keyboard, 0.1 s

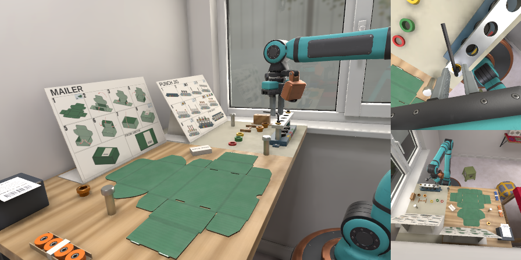R 303 204 914, 0 100 0, 93 0 36, 24. Camera 331, -2 27 96, 100 7 0

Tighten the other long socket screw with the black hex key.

> x24
